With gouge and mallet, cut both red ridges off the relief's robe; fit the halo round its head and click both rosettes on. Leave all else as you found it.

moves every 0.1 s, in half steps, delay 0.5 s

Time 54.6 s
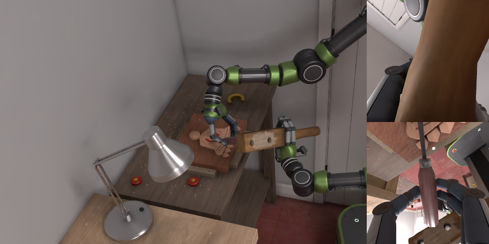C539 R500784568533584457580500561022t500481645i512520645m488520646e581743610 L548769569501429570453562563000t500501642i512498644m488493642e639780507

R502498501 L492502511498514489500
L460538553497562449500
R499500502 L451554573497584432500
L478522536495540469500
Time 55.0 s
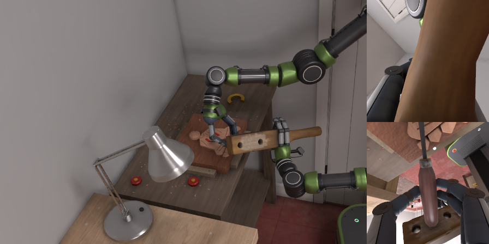C539 R500784568534584457580500561022t500481645i512520645m488520646e582743610 L547769569501429570452562563000t500501642i512498644m488493642e642780507

L514476480497478522500
L547454455496442554500
L551446452500438559500
L526472477499470529500
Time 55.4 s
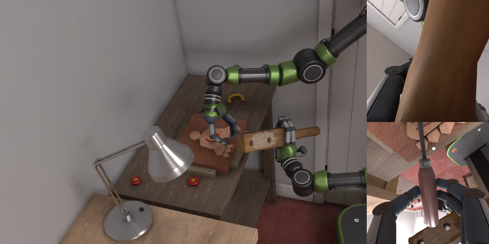C539 R500784568533584457580500561022t500481645i512520645m488520646e581743610 L548769570501429570453562563000t500501642i512498644m488493642e639780507

L490502510497514490500
L459538552497562449500
L449554572497584432500
R499500504 L478522536496540468500
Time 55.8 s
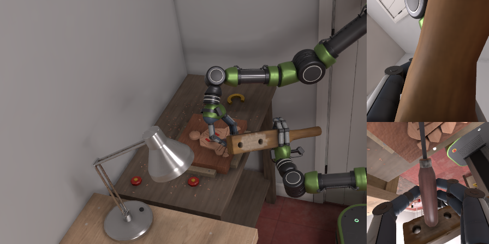C539 R500784568534584457580499560022t500481645i512520645m488520646e581743610 L546770571501429570458564565000t500501642i512498644m488493642e637780507

L515476482497478522500
R508502503 L548454453496442554500
R505496503 L552446451499438560500
R502496504 L526472477499470529500
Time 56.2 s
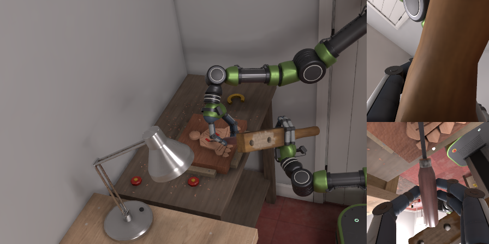C539 R500784568533584457580500561022t500481645i512520645m488520646e581743610 L546770571501428570461564566000t500501642i512498644m488493642e632779508

R500498503 L492502511497514490500
L459538552497562449500
L449554572497584432500
L478522536496540468500
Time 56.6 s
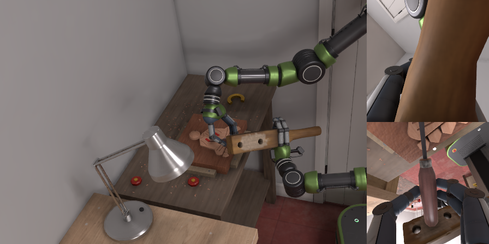C539 R500784568534584457580499560022t500481645i512520645m488520646e581743610 L546770571501429570458564565000t500501642i512498644m488493642e637780508

L511478484496480519500
L530466467496462537500
L523466474498472530500
hold
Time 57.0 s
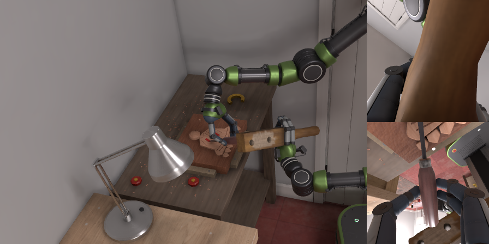C539 R500784569533584457580500561022t500481645i512520645m488520646e581743610 L546770571502428570460564566000t500501642i512498644m488493642e632779508

R500498503 L505492496498496506500
hold
hold
R503498502
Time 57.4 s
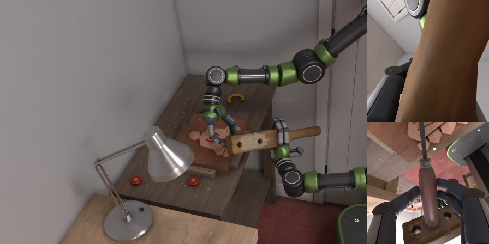C539 R500784569533584457580500560022t500481645i512520645m488520646e581743610 L546770571501429570458564565000t500501642i512498644m488493642e638780507

hold
hold
hold
L522488489497480518500
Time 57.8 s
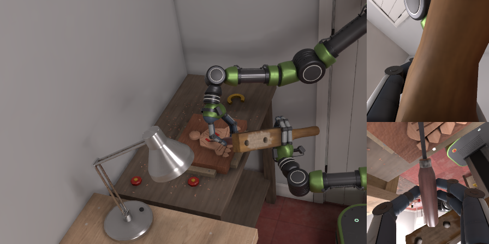C539 R499784568534584457580500561022t500481645i512520645m488520646e581743610 L547769570501429570454562563000t500501642i512498644m488493642e639780507

L537484479497466529500
L523494492497484515500
L490512518495520487500
L459538555496562451500
L447554575494586432500
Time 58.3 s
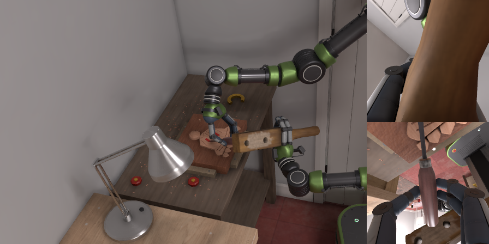C539 R500784569533584457580500561022t500481645i512520645m488520646e581743610 L547769570501429570454562564000t500501642i512498644m488493642e639780507

R499498502 L472526539495546465500
R500498503 L510480485496484517500
R506502502 L544460458497446549500
L554448450500436559500
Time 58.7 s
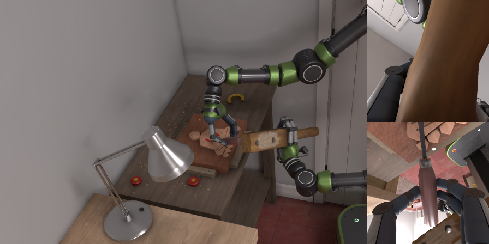C539 R500784569533584457580500561022t500481645i512520645m488520646e581743610 L549769569500429570449560561000t500501642i512498644m488493642e639780507

R503498507 L534466473499464533500
L500496503497506498500
R500500503 L465528544497554459500
R499500502 L446554574497586432500
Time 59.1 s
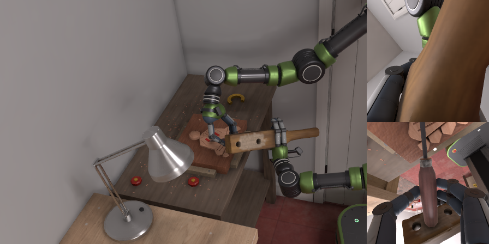C539 R499784568533584457580499560022t500481645i512520645m488520646e581743610 L545774573501430571471568567000t500501642i512498644m488492642e632779508

L466534549497556456500
R501498506 L502490497495496507500
L540462460496450544500
L554448450499436560500
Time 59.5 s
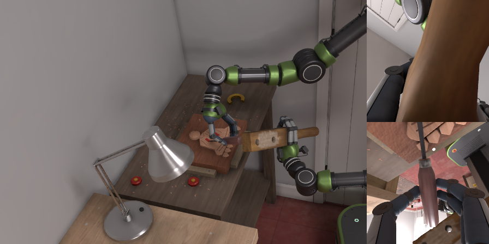C539 R500784569533584457579500561022t500481645i512520645m488520646e581743611 L549769569500429571447560560000t500501642i512498644m488493642e640780507

L541460465500456542500
R502500504 L506488495498498506500
R500500503 L470522535498546464500
L448552571497582434500
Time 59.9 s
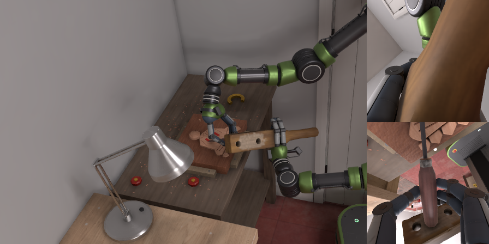C539 R499784568533584457580499561022t500481645i512520645m488520646e581743610 L544774574501430571472568568000t500501642i512498644m488492642e631779509

L461540558495566448500
L497498508495508497500
L534464465495456538500
L552452451500438559500
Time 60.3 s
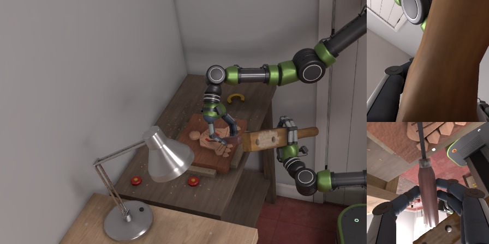C539 R500784569533584457579500561022t500481645i512520645m488520646e581743611 L550768568499429571443558558000t500501642i512498644m488493642e644780506

R502498504 L543456459501450547500
R502498504 L514484488498488513500
L479516527497536473500
L452546564495576441500
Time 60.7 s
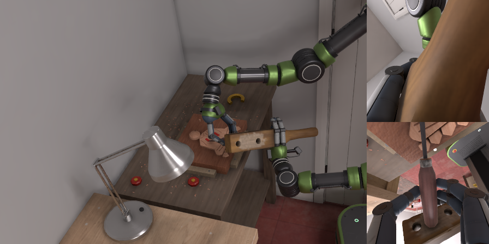C539 R499784569533584457580500561022t500481645i512520645m488520646e581742610 L544774574501430571473568568000t500501642i512498644m488492642e631779509

L456546567495576441500
L488508521496522485500
L525468471497464532500
L551454452500440556500
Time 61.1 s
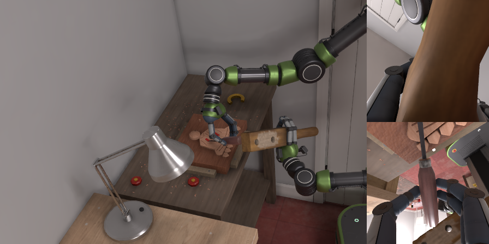C539 R500784569533584457580500561022t500481645i512520645m488520646e581743611 L550768569500429571444559559000t500501642i512498644m488493642e642780507

L548452456499444553500
R502498504 L521478483498480520500
L485508518498524482500
R500500503 L455540557497568444500
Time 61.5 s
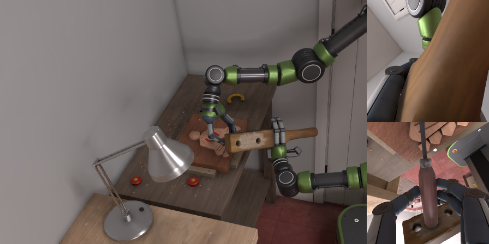C539 R499784569533584457580500561022t500481645i512520645m488520646e581742611 L543773574501429571474568568000t500501642i512498644m488492642e630779509

L451550570496582436500
L481518531496534475500
L518474478496472524500
L549458454498444552500
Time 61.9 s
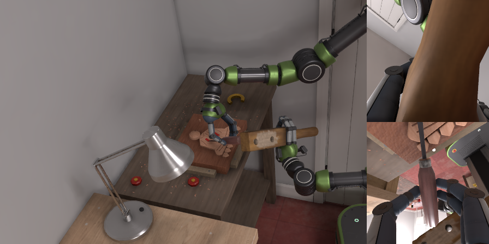C539 R499784569533584457580500561022t500481645i512520645m488520646e581743611 L550768569500430571442558557000t500501642i512498644m488493642e644780506

R502496504 L552450451501440557500
R501498506 L529472476499472529500
L493502510497516490500
R500500503 L460534550497562452500
